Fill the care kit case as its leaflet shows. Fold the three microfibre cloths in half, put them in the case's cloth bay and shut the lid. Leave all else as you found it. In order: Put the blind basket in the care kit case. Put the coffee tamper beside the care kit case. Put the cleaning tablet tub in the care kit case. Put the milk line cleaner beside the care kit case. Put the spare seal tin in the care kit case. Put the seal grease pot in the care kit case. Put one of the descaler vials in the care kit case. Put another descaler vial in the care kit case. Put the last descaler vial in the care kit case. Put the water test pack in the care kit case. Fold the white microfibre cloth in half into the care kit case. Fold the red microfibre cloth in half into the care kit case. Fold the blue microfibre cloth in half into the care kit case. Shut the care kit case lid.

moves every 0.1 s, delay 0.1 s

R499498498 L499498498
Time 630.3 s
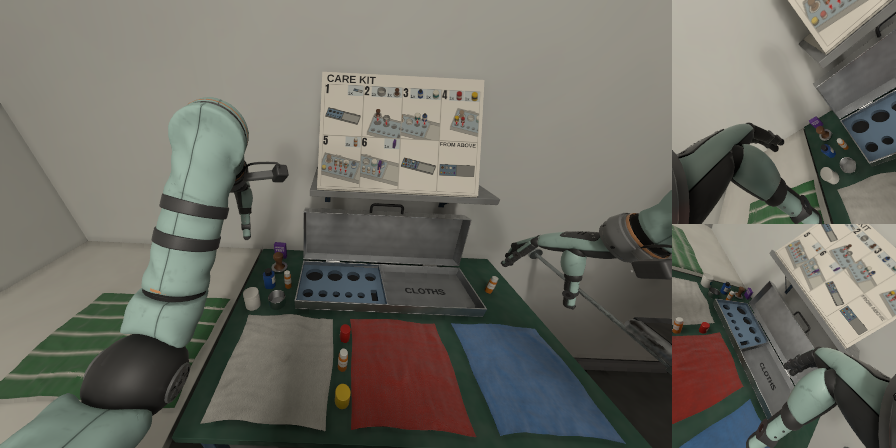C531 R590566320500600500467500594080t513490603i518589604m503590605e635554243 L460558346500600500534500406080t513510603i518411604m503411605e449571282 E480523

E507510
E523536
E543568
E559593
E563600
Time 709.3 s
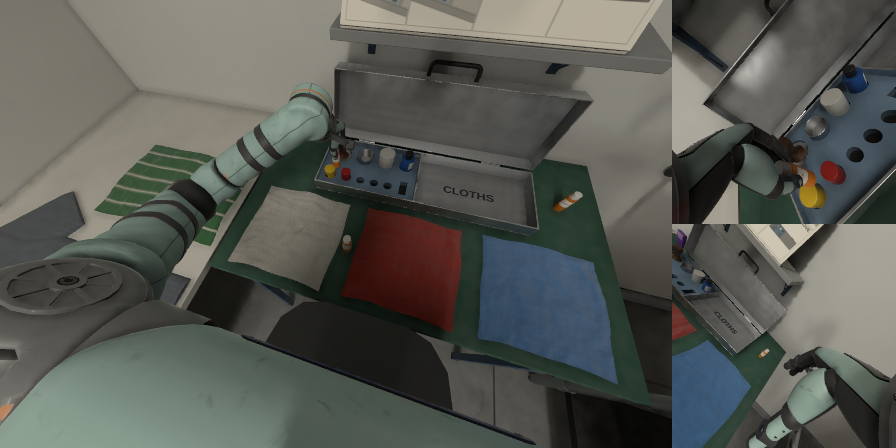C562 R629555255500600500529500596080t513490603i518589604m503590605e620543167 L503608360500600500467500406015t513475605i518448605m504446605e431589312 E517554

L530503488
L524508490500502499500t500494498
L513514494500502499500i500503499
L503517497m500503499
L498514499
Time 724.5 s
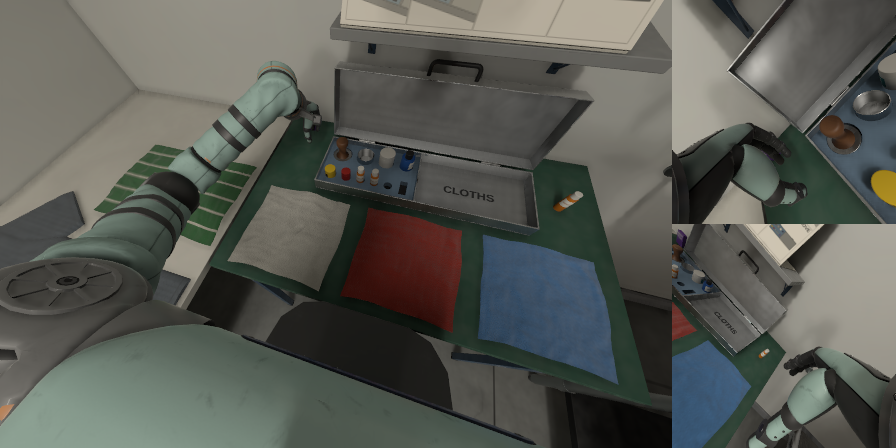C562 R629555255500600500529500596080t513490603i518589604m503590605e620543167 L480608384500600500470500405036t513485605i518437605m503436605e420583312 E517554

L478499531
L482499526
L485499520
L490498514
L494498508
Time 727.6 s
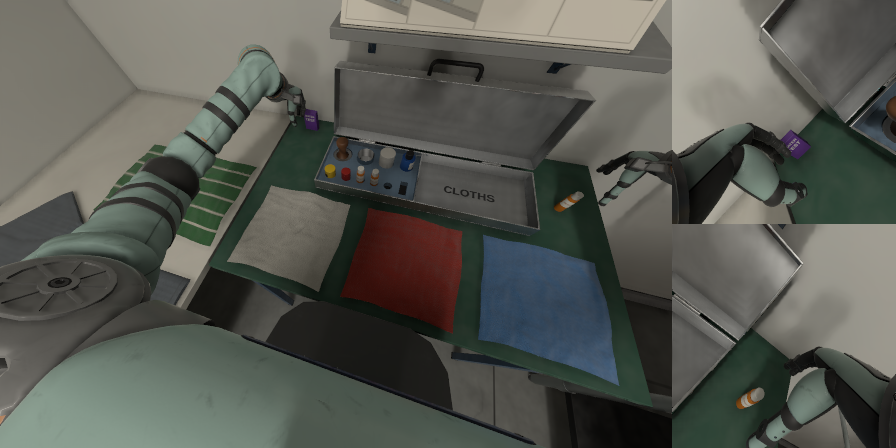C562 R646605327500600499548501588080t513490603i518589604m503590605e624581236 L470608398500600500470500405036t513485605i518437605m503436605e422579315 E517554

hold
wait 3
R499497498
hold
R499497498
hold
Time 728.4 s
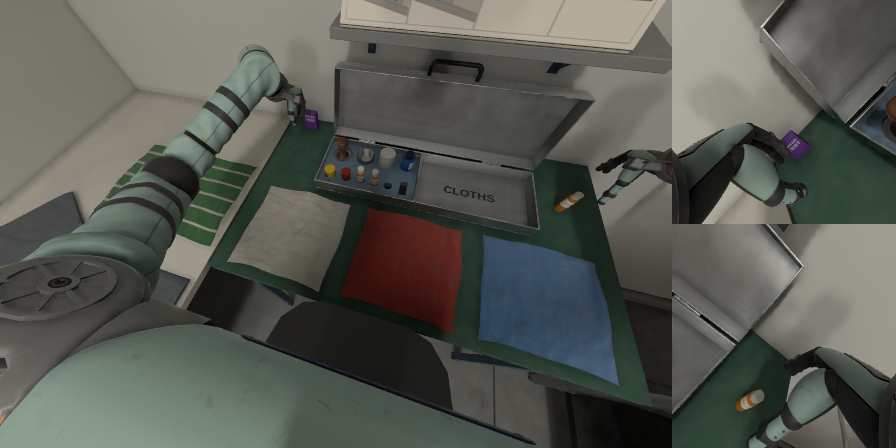C562 R646604327500600500548500588080t513490603i518589604m503590605e624581236 L470608398500600500470500405036t513485605i518437605m503436605e422579315 E517554

hold
R500502500t500502501i500498501m500498500
R500505501t500505501i500497501
R500507502t500518504i500489503m500494501
R501509503t500503501i500497501m500496500
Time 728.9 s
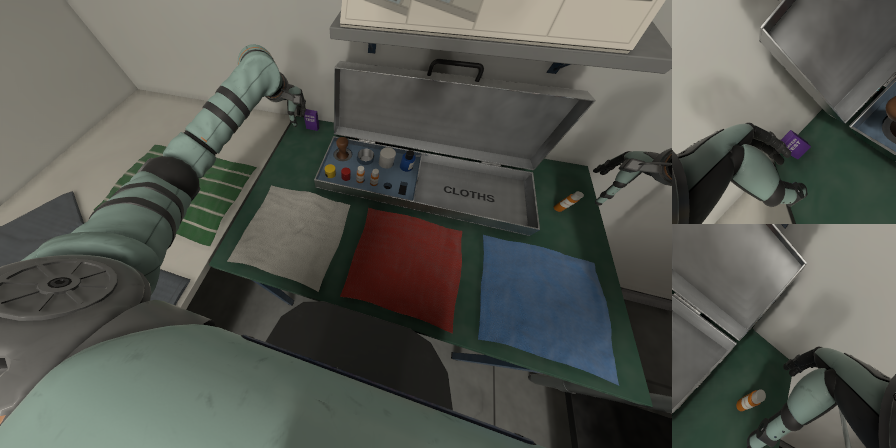C562 R646607328500600500548500588078t513495605i518585605m503587605e623582236 L470608398500600500470500405036t513485605i518437605m503436605e422579315 E517554

R501510503t500504500i500496500m500495500
R501509502i500497499m500494500
R500509502t500500499i500493499
R501510502t500503499i500496499m500494500
R501510501i500497500
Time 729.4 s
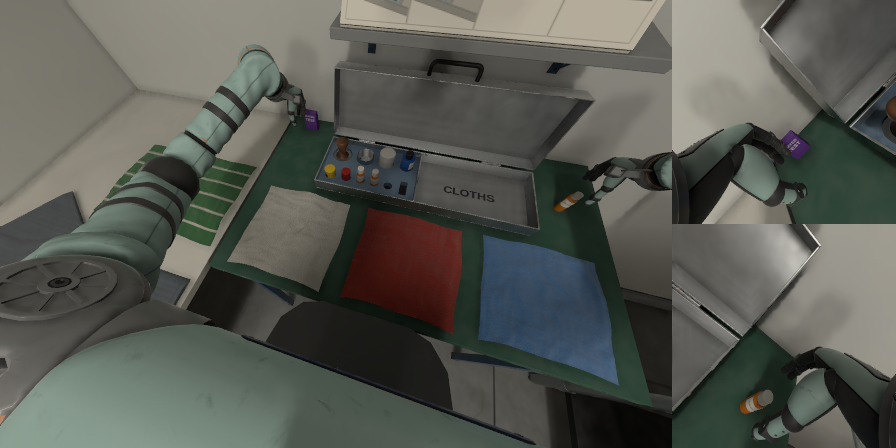C562 R647613329500600500548500588065t513499605i518576605m503579606e621584238 L470608398500600500470500405036t513485605i518437605m503436605e422579315 E517554

R500510501t500505500i500495500m500494500
R499510500t500504500i500495500
R499510499t500507500m500493500
R499510499t500509500i500495500
R500510499t500506500i500495500m500495500
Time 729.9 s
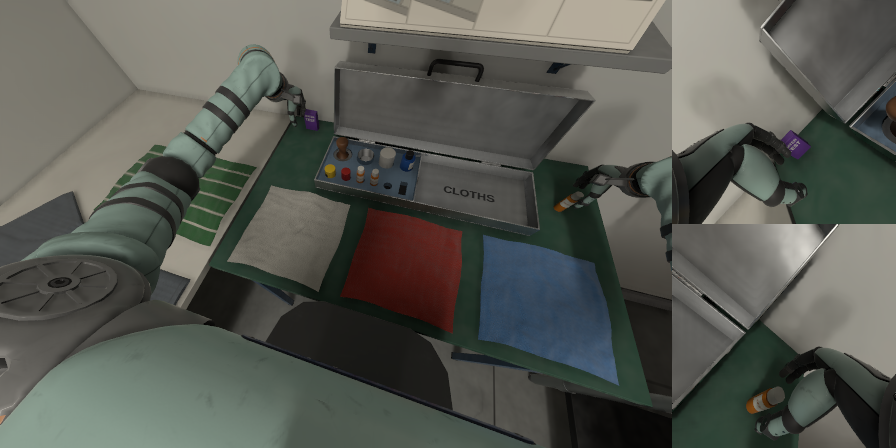C562 R647619330500600500548500588053t513506605i518571605m504572606e620586238 L470608398500600500470500405036t513485605i518437605m503436605e422579315 E517554

R500508499i500495500m500495500
R499505499t500504500i500496500m500495500
Rt500508499i500494499m500497499
Rt501521496i500487498m500493498
Rt500500499i500499500m500499500
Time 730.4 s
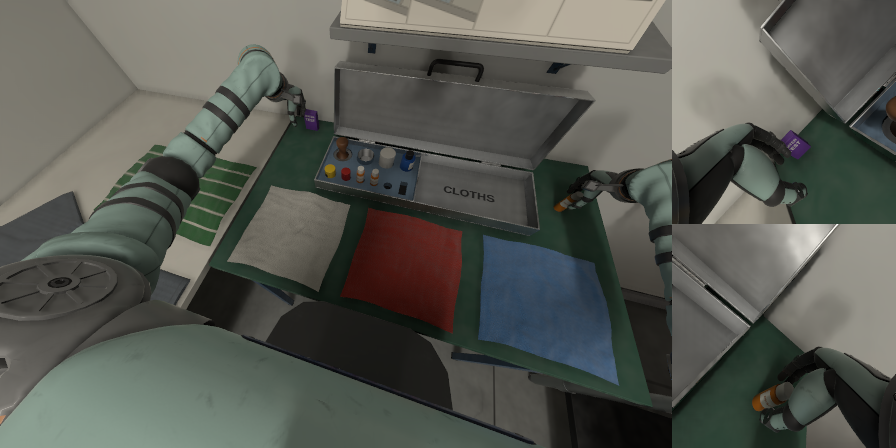C562 R647623330500600500548500588032t513518604i518561605m504564605e619587238 L470608398500600500470500405036t513485605i518437605m503436605e422579315 E517554

Rt500496501i500503501
Rt499494502i500503501m500499501
Rt500501501i500498500m500499500
Rt500508499i500494499m500498499
Rt500502500i500499500m500499500
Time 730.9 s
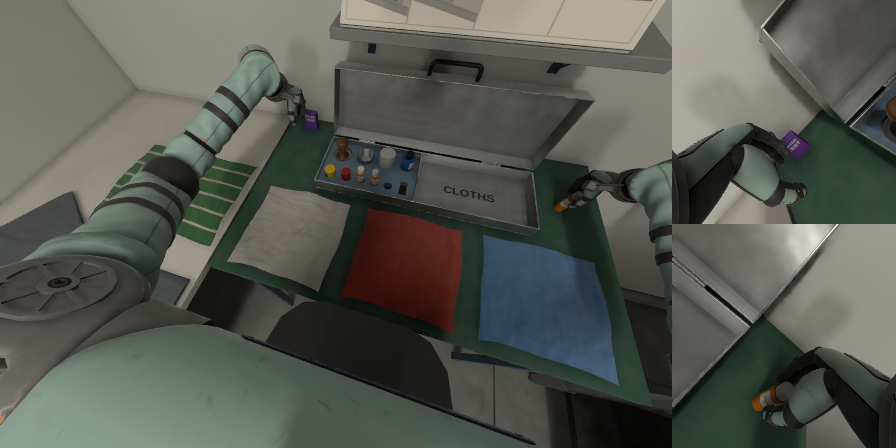C562 R647623330500600500548500588029t513519604i518560605m504562605e619587238 L470608398500600500470500405036t513485605i518437605m503436605e422579315 E517554

Rt500502500i500499500m500497500
Rt500503500i500497500m500496500
Ri500496500m500495500
Rt500504500i500496500m500495500
Rt500503500i500496500m500496500
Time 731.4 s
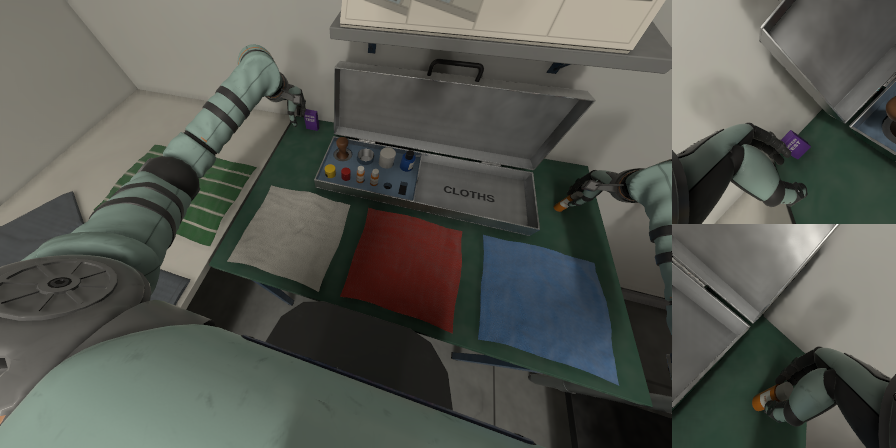C562 R647623330500600500548500588020t513524604i518556605m504557605e619587238 L470608398500600500470500405036t513485605i518437605m503436605e422579315 E517554

Rt500503500i500496500m500495500
Rt500499500i500501500m500495500
Rm500498500
Rt500504499i500498500m500500499
Rt500509498i500495499
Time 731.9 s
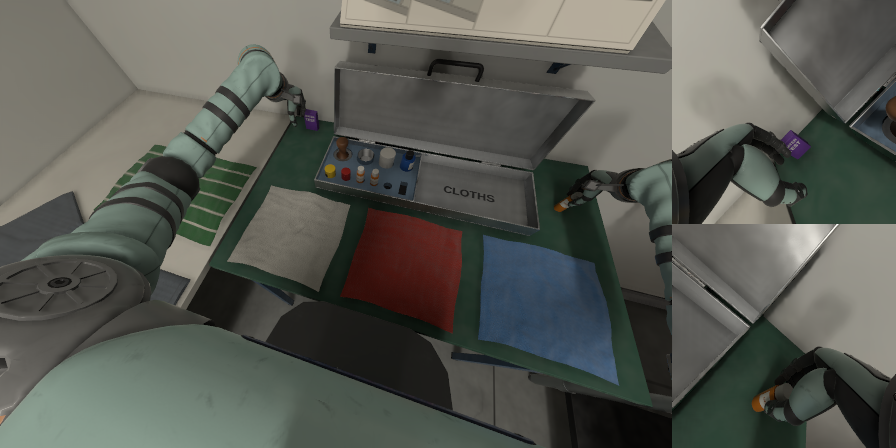C562 R647623330500600500548500588019t513523604i518555605m504554605e619587238 L470608398500600500470500405036t513485605i518437605m503436605e422579315 E517554

Rt500506499i500496500
Rm500499500
Rt501504499i500497499m500498500
Rt501506499i500496499
Rm500497499
R499497499i499496499
R498492499i499495499m500497499
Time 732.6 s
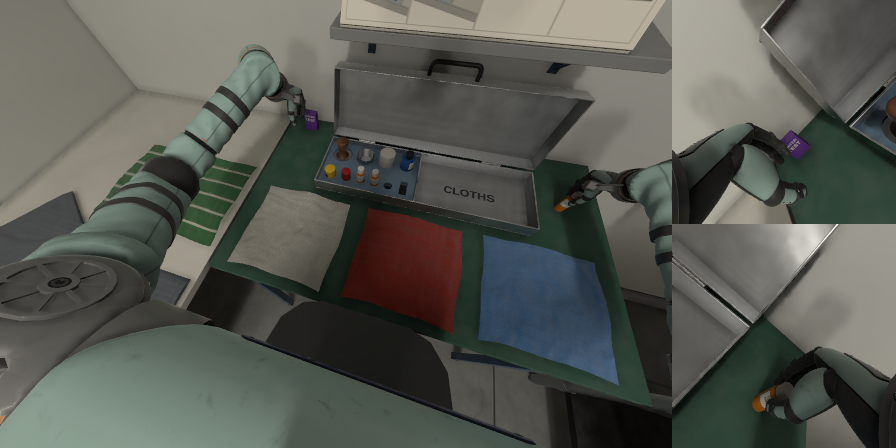C562 R647623330500600500548500588016t513525604i518554605m504555605e619587238 L470608398500600500470500405036t513485605i518437605m503436605e422579315 E517554

R497486499
R495478499t501507498
R492472499
R483474501500499500500
R472481503500498500500i500495498
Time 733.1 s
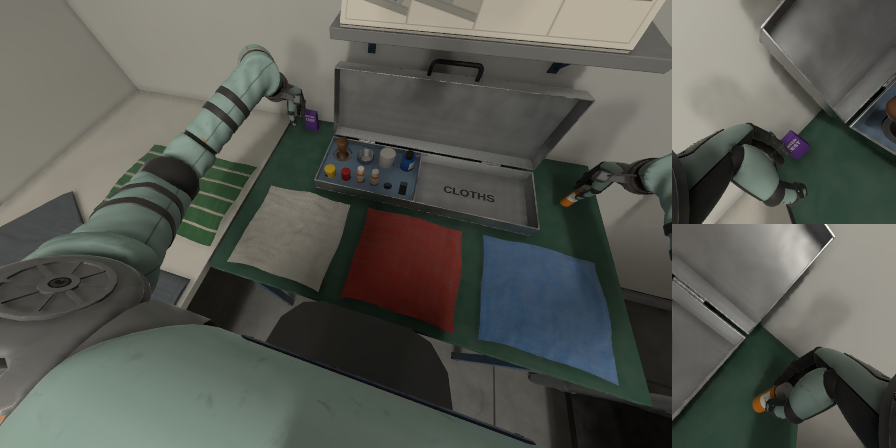C562 R644613330500600500548500588016t513525604i517554606m503554605e621584238 L470608398500600500470500405036t513485605i518437605m503436605e422579315 E517554

R464489505500498500500t501508498
R458495506500497501500t501509498i500494498m500497499
R456497507500497501500
R455498506500497500500
R456499506500497500500
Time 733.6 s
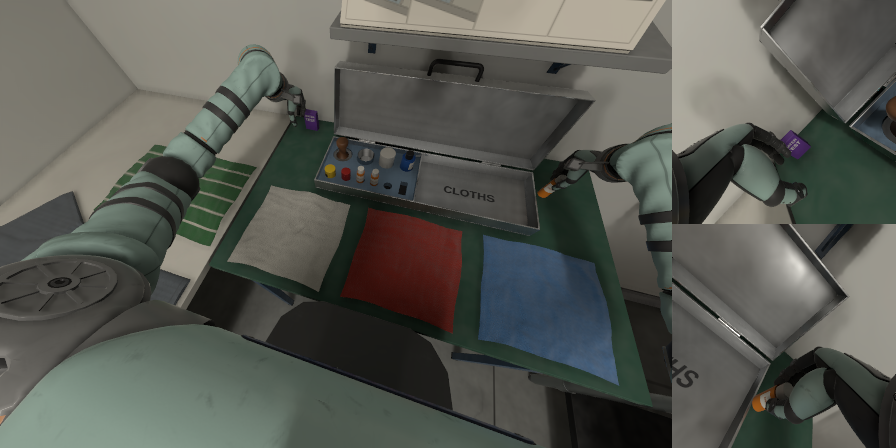C562 R623609334500600500544500590016t513525604i518554605m503554605e617588242 L470608398500600500470500405036t513485605i518437605m503436605e422579315 E517554

R456499506500497501500
R455498506500497500500
R456498506500497500500
R456499506500497501500
R456498506500497501500
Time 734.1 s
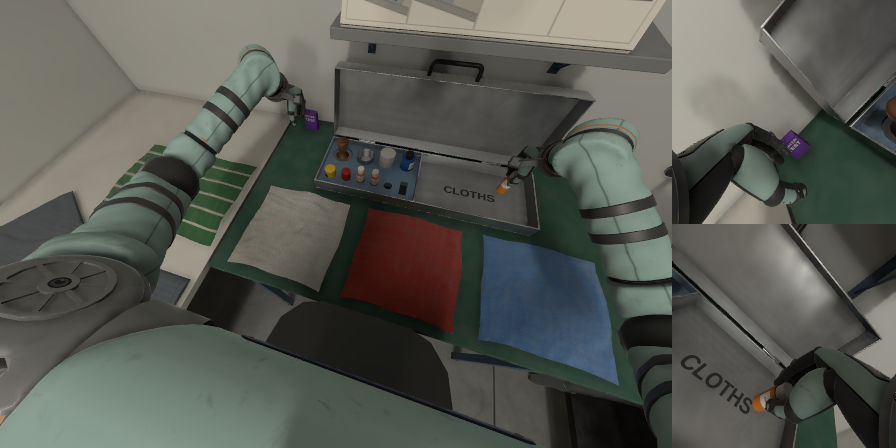C562 R599610338500600500539500592015t513525605i518554605m503554605e609592250 L470608398500600500470500405036t513485605i518437605m503436605e422579315 E517554

R457498506500497500500
R456498507500497500500
R456499506500497500500
R457498506500497500500
R457498506500497501500
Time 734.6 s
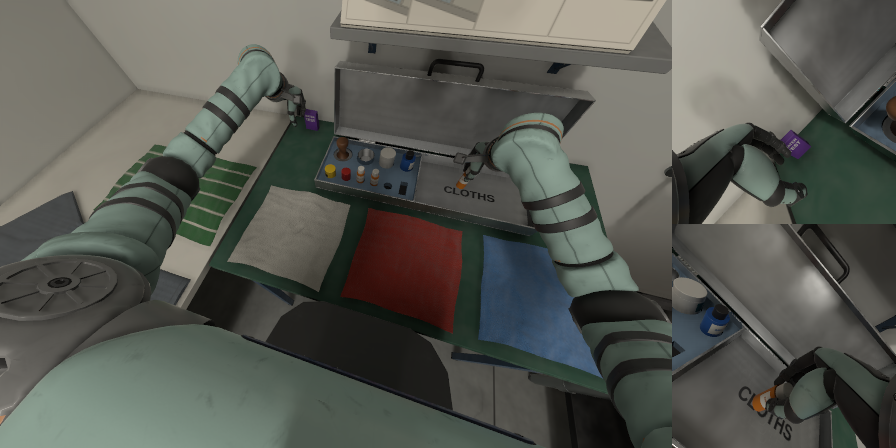C562 R574610342500600500534500594015t513525605i518554605m503554605e598594260 L470608398500600500470500405036t513485605i518437605m503436605e422579315 E517554

R456498506500497501500
R456499505500497500500
R457498506500497500500
R457498506501497501500
R457499505501497501500
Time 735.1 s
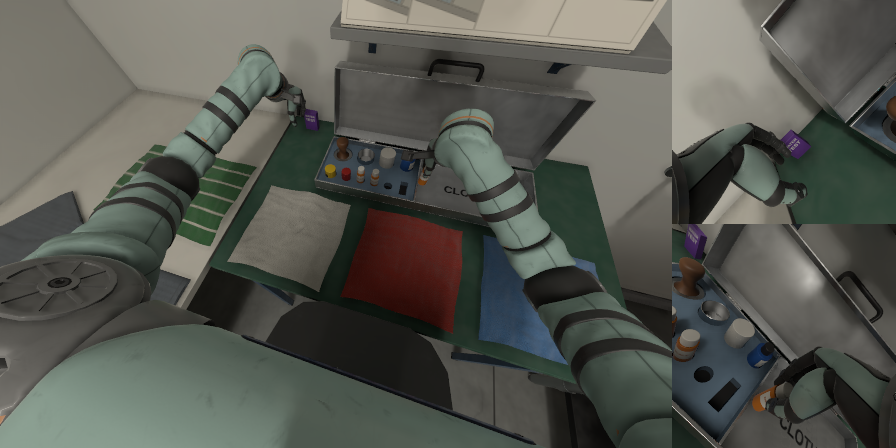C562 R553610345500600499529500596015t513525605i518554605m503554605e586594267 L470608398500600500470500405036t513485605i518437605m503436605e423579315 E517554

R462500505500497500500
R470503504500498500500e487490512
R482509501e500489508
R494513499e504495502
R500511499
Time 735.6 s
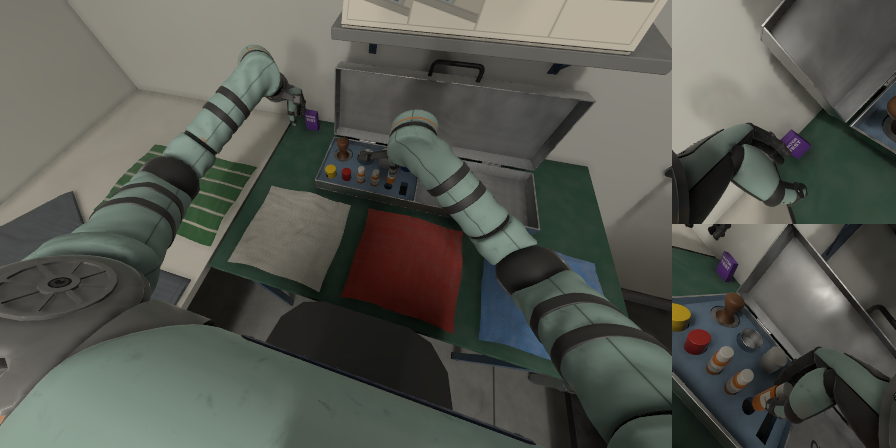C562 R534612349500600500525500597015t513525605i518554605m503554605e578591274 L470609398500600500470500405036t513485605i518437605m503436605e423579315 E517554

R501506499
hold
R500500498
hold
hold
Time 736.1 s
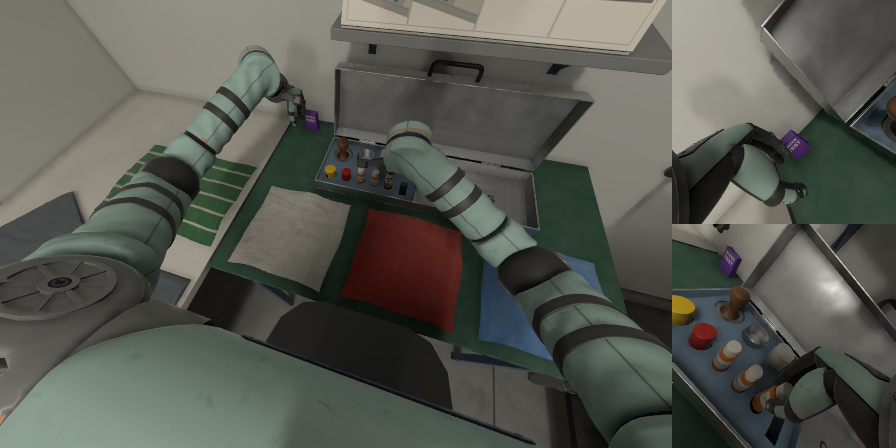C562 R534617349500600500525500597015t513525605i518554605m503554605e578592273 L470609398500600500470500405036t513485605i518437605m503436605e423579315 E517554

hold
R501498499
R502498499
hold
hold
R501498499
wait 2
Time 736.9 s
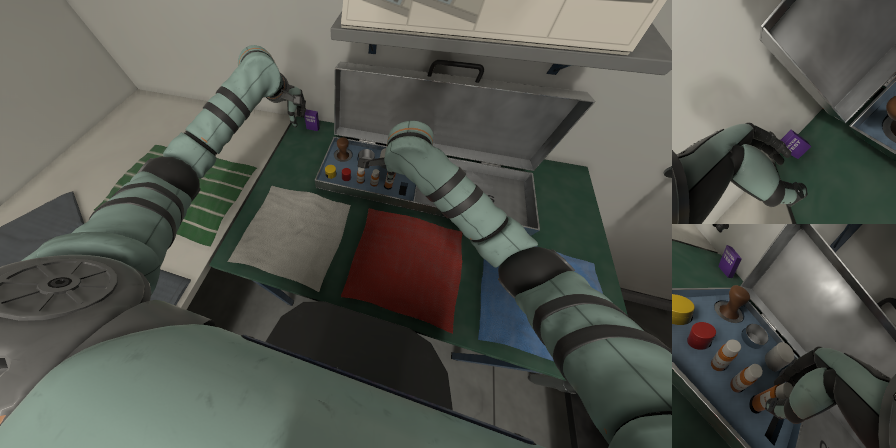C562 R534616349500600500525500597015t513525605i518554605m503554605e578592273 L470609398500600500470500405036t513485605i518437605m503436605e423579315 E517554

R501499498
hold
R500500498
R500501498
R501502499
R501502499
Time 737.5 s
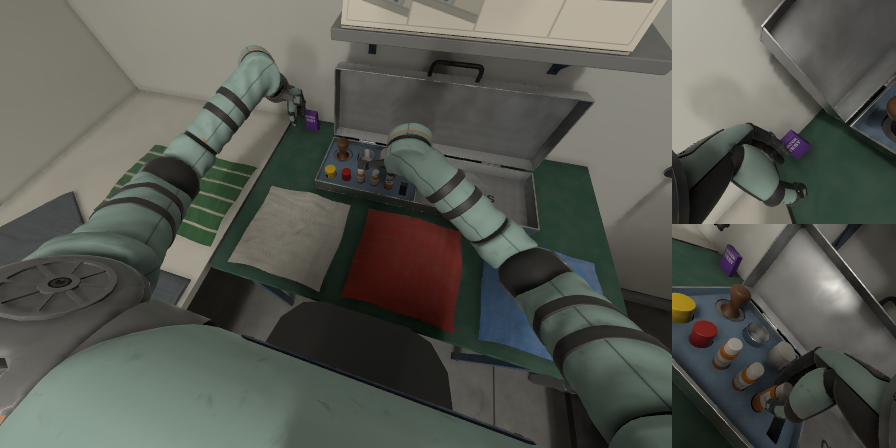C562 R534618349500600500525500597015t513525605i518554605m503554605e578592273 L470609398500600500470500405036t513485605i518437605m503436605e423579315 E517554

R501503499
R501504499
R500505498
R500505498t500509497
R501503499
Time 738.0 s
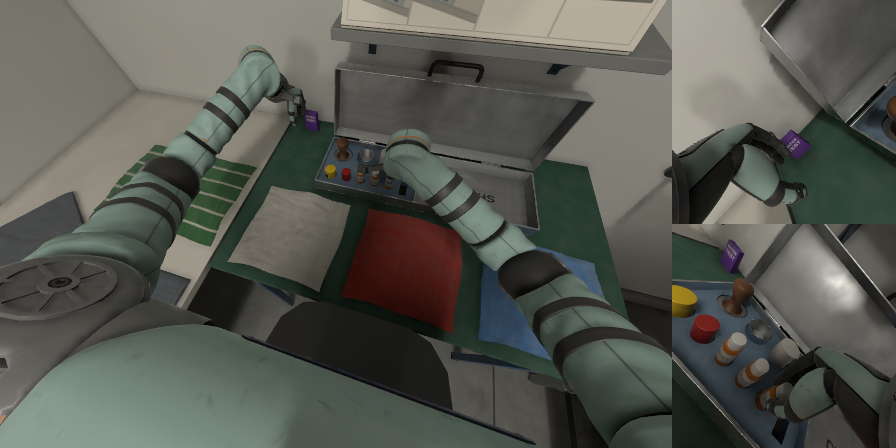C562 R534621348500600500525500597015t513525605i518554605m503554605e578593272 L470609398500600500470500405036t513485605i518437605m503436605e423579315 E517554

R501500499
hold
hold
Rt500504499i500497499m500498499
Rt500500501i500499500m500499500
Rt500499500i500501500m500501500
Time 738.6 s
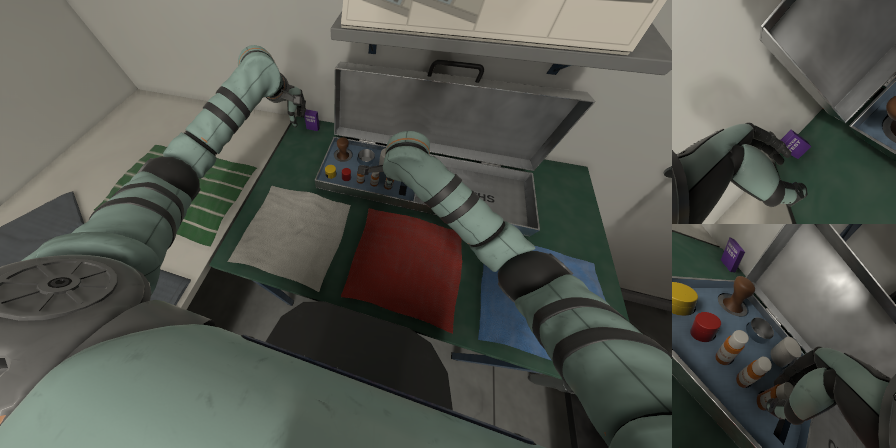C562 R534621349500600500525500597016t512525604i518554605m503554605e578593272 L470609398500600500470500405036t513485605i518437605m503436605e423579315 E517554

Rt500499500i500502500m500502500
Rt500498499i500503500m500503500
Rt500497500i500503500m500503500
Rt500494500i500506500m500506500
Rt501494500
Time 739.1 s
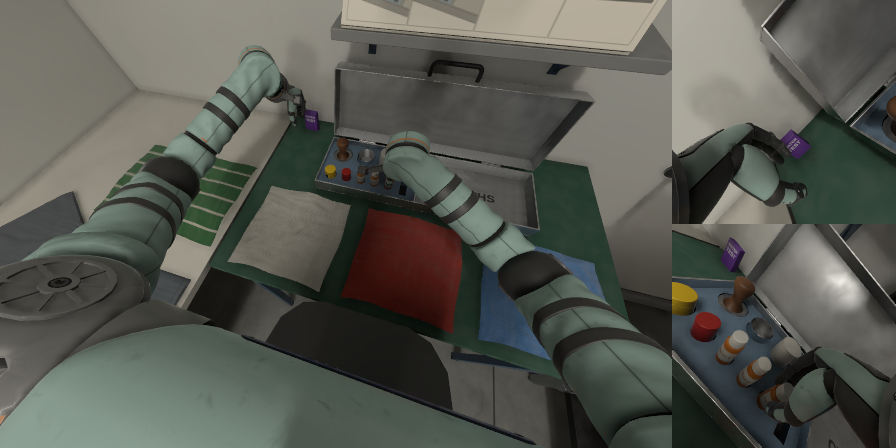C562 R534621349500600500525500597024t512521604i518558605m503558605e578593272 L470609398500600500470500405036t513485605i518437605m503436605e423579315 E517554

Ri500504500
hold
hold
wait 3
R500492498
R501484498
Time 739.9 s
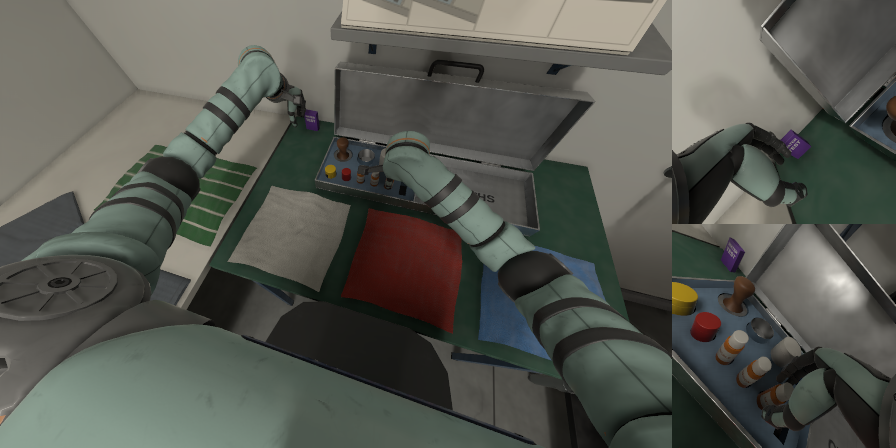C562 R534621349500600500525500597032t513517604i518562605m503562605e578593272 L470609398500600500470500405036t513485605i518437605m503436605e423579315 E517554

R502477498
R503473496t500499500i500501500m500501500
R510476489
R519482480t500498500i500502500m500502500e516503492
R527488473500501500500e523507485
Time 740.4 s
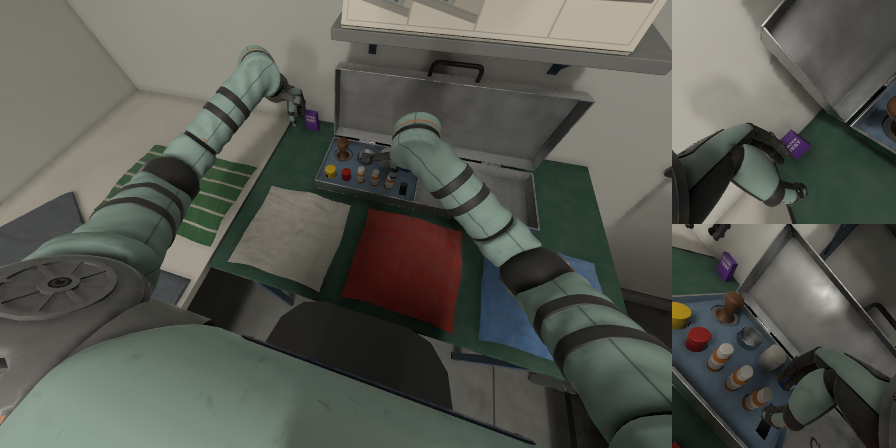C562 R536611346500600500525500597033t513516604i518562605m503563605e579592272 L470609398500600500470500405036t513485605i518437605m503436605e423579315 E517554

R531493470t500497500i500503500m500502500
R532495468i500502500
R532496468499501499500t500497500i500502500m500503500
R532496468499502499500
R532496468t500498500i500502500m500503500
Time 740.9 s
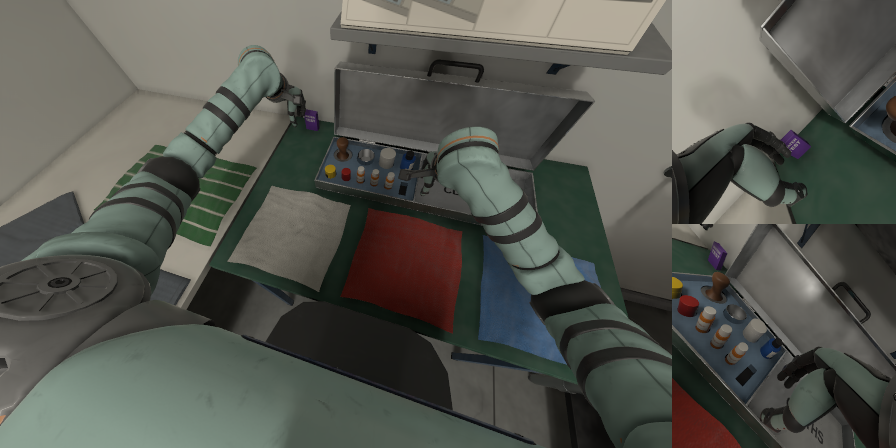C562 R554606329500600500526500596040t513513604i518565605m503566605e595599258 L470609398500600500470500405036t513485605i518437605m503436605e423579315 E517554

R531496468499501500500
R532496468499501500500t500498500i500503500m500502500
R531496469
R530496470500501500500t500498500
R525497474
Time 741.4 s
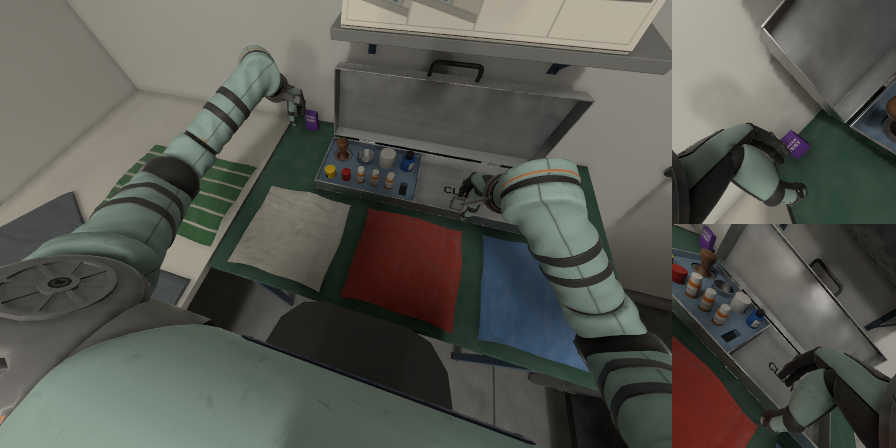C562 R571604313500600501528500596045t512511604i518568605m503569605e607600240 L470609398500600500470500405036t513485605i518437605m503436605e423579315 E517554

R520497479499501499500i500501500m500501500
R514498485499501499500
R509498491
R505498495
hold
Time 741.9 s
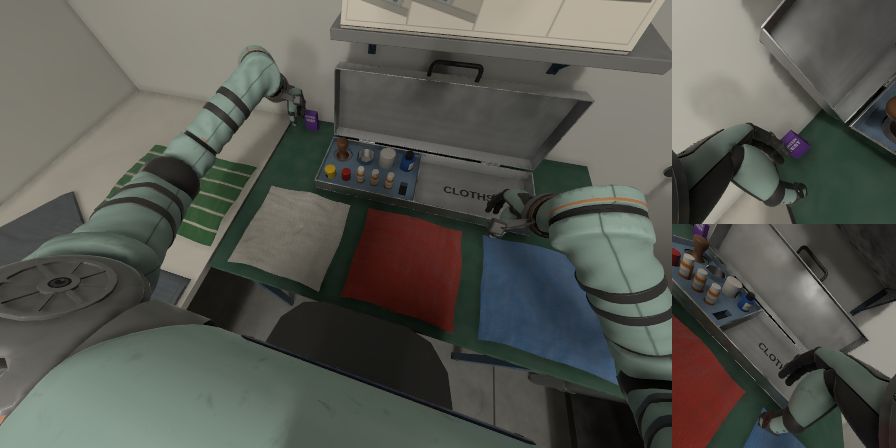C562 R579604304500600500529500596047t512510604i518569605m503569605e613598232 L470609398500600500470500405036t513485605i518437605m503436605e423579315 E517554

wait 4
R499499499
hold
R499499499
hold
hold
L499498499
L497498499500499500500 B500500498
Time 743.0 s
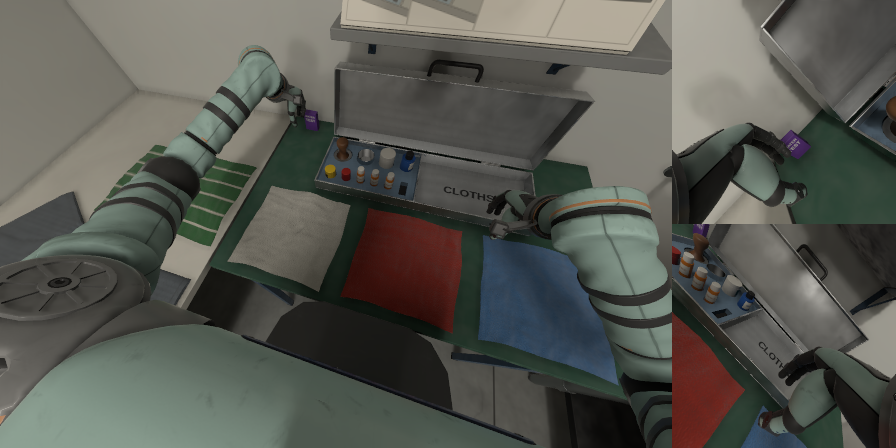C562 R579604304500600500529500596047t512510604i518569605m503569605e612598232 L470608398500600500470500405036t513485605i518437605m503436605e423579315 E517554

L493498498 B500500495
L488499497500498500500 B499500491
L484499496500497500500 B499500487
L481498496500497500500 B499500484
L479498496500497500500 B499500483
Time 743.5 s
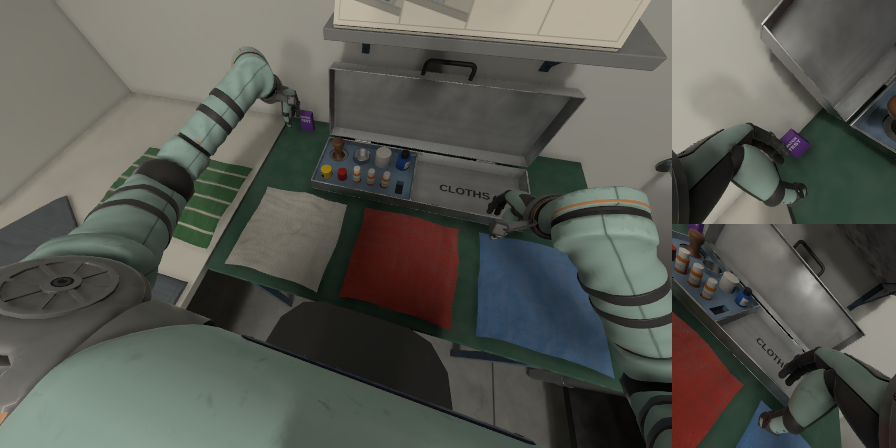C562 R579604304500600500529500596047t512510604i518569605m503569605e612598232 L465609397500600500473500404036t513485605i518437605m503436605e419579313 E517554

L477498495500496500500 B499500481
L475498494500496500500 B499500479
L474498494500496500500 B498500479
L475498493500496500500 B498500479
L476498493500496500500 B499500480
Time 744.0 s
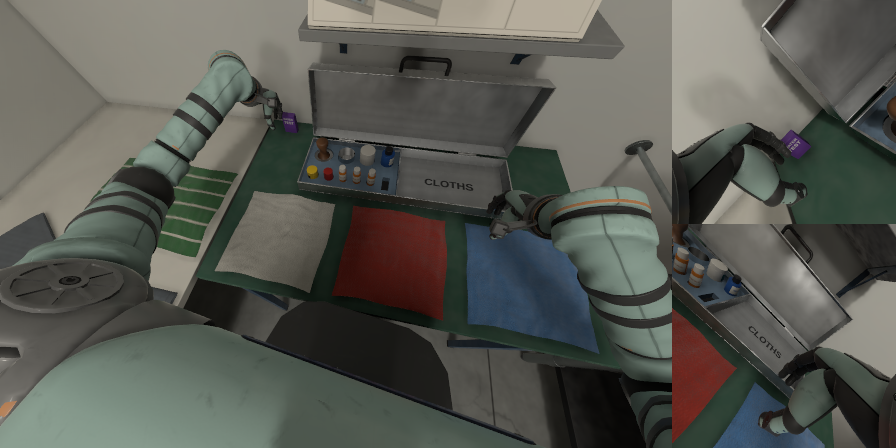C562 R579604304500600500529500596047t512510604i518569605m503569605e613598231 L451608395500600500481500402036t513485605i518437605m503436605e409579309 E517554

L478498494500496500500 B499500482
L481499495500496501500 B499500484
L485499495 B499500486
L489498495500498500500 B499500490
L493498496 B499500493
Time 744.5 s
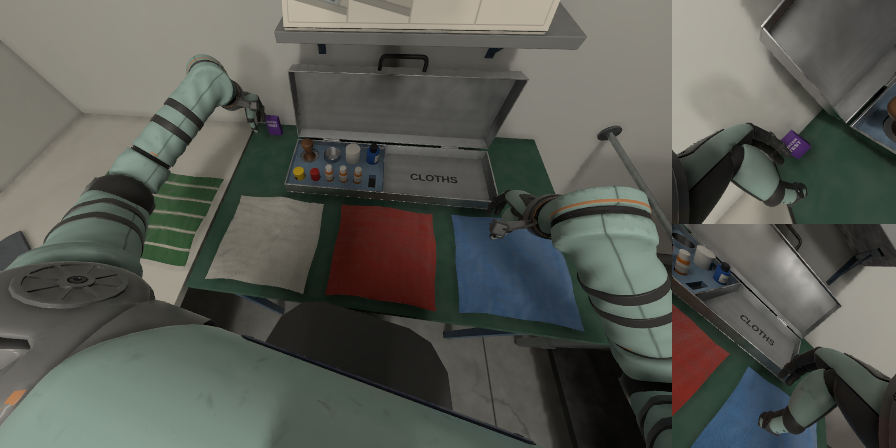C562 R579604304500600500529500596047t512510604i518569605m503569605e613598232 L440609392500600500487500401036t513485605i518437605m503436605e403578304 E517554

L496498498
hold
hold
hold
hold
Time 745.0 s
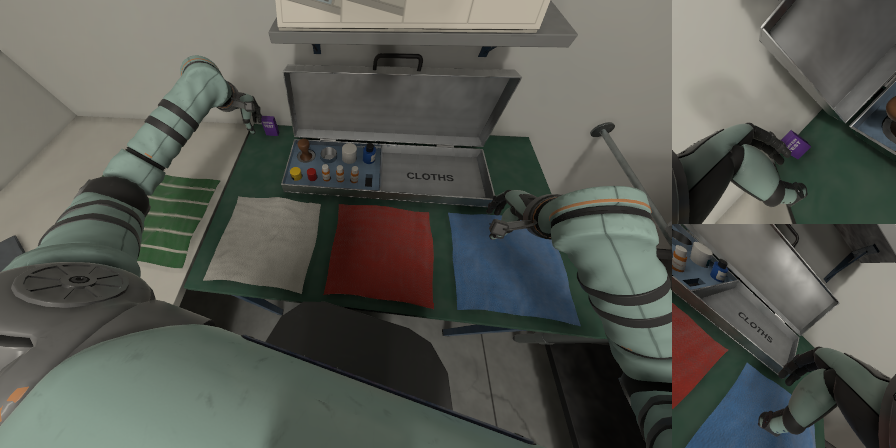C562 R579604304500600500529500596047t512510604i518569605m503569605e613598232 L439609392500600500488500401036t513485605i518437605m503436605e402578304 E517554

hold
L501499504
L502500510t500499500i500501500m500501500
L503501516501501500500
L503501521501502500500m501500500
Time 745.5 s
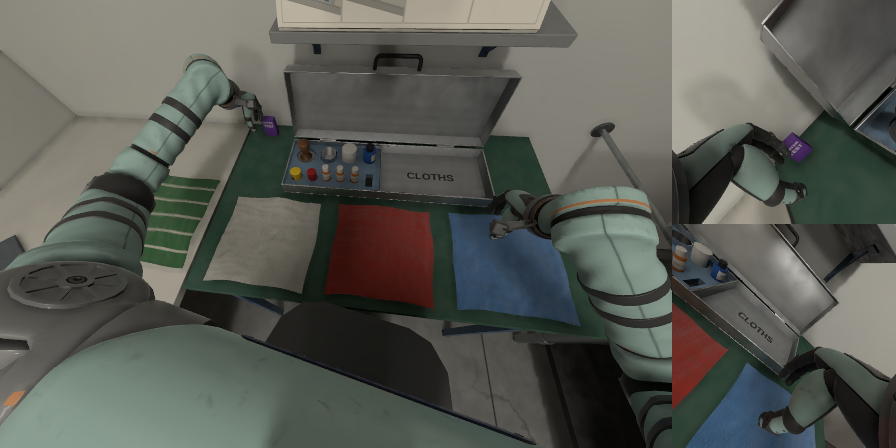C562 R579604304500600500529500596047t512510604i518569605m503569605e613598232 L439609397500600500487500401035t513484605i518437605m503437605e406578307 E517554

L503501523m500501500
L504501524501501500500m500500501
L504501525501502500500t500499500i500501500m500501500
L504502523
L503507517502501500500
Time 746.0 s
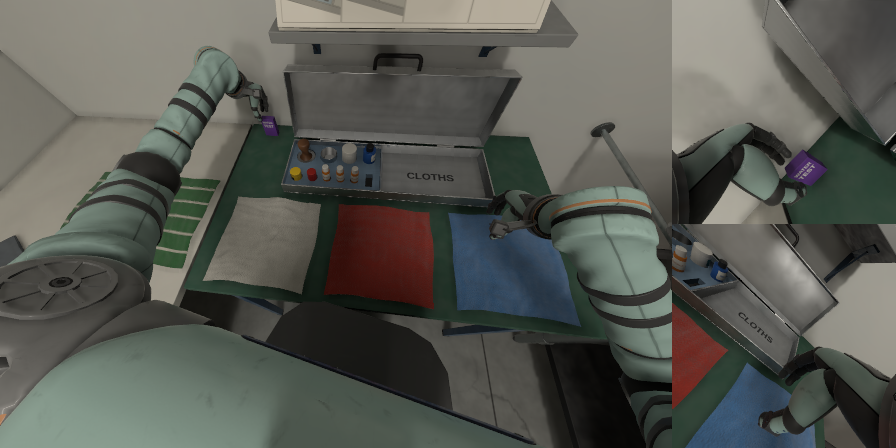C562 R579604304500600500529500596047t512510604i518569605m503569605e613598232 L441611410501600500484501401033t513484605i518438605m504438605e419574316 E517554

L502513511
L500515505
L500514501
L500510499
L501505498
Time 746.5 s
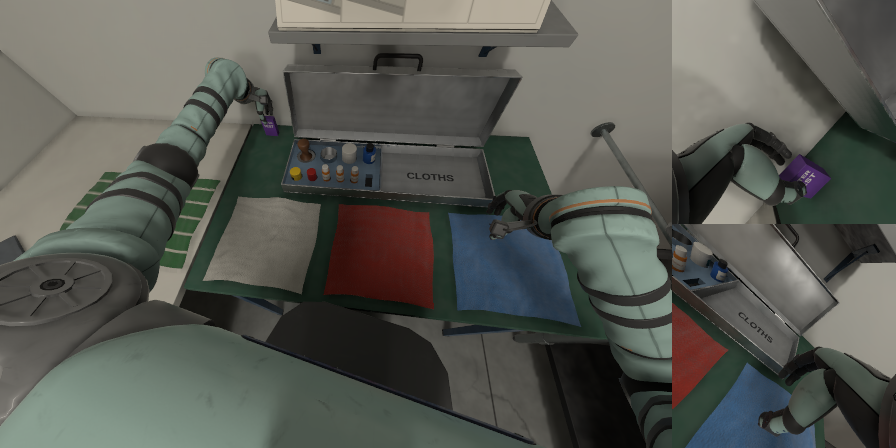C562 R579604304500600500529500596047t512510604i518569605m503569605e613598232 L442619414501600502483502401032t513483605i518438605m504438605e424574318 E517554

L501501498
L500499498
hold
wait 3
L501497498
hold
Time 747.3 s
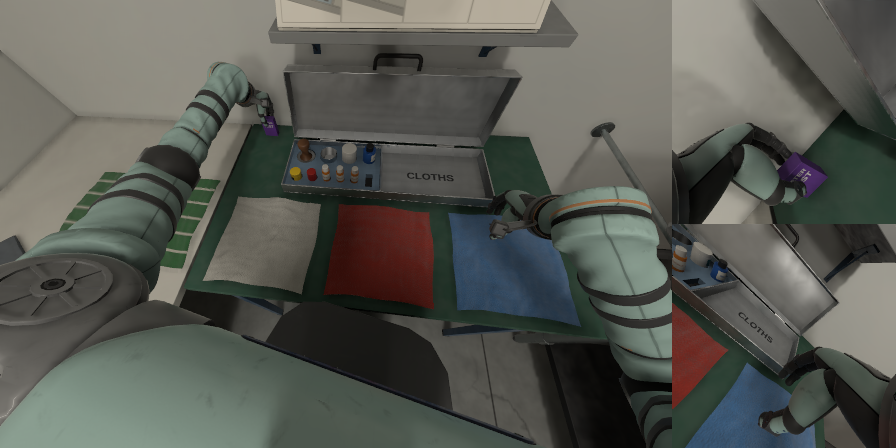C562 R579604304500600500529500596047t512510604i518569605m503569605e613598232 L442620414501600502484502401032t513483605i518438605m504438605e424574318 E517554

hold
L500498498
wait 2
Lt500499500i500501500
Lt500494499i500504499m500502499
Lt500498500i500502500m500502500
Lt500498500m500501500
Lt500496499i500502500m500501500
Lt500499500i499500500m500499500
